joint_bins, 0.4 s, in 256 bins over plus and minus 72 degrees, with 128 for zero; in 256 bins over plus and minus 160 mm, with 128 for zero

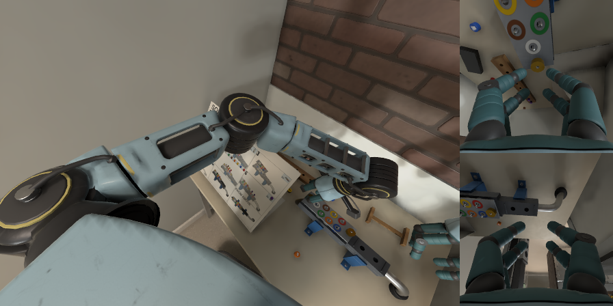R joints 75 74 -78 105 100 -102 138, 377 -343 1052, -33 10 -94, -27 -96 0, 33, tips 19 -24 131, 19 25 131, -19 24 131, -19 -24 131. L joints 88 -15 -107 65 -98 88 -133, 454 -83 987, 19 28 -94, -83 56 0, 28, tips 19 22 131, 19 -22 131, -19 -19 130, -19 19 130. Torso joints 804. Base. Camera 118 34 1497, 52 31 -80, 50 -86 0

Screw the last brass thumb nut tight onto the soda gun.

128 128 128 128 128 128 128 75 128 128 128 128 128 128 128 128 128 128 128 128 120 120 136 96 143 140 190 67 128 128 128 128 128 128 128 127 128 128 129 128 128 128 128 128
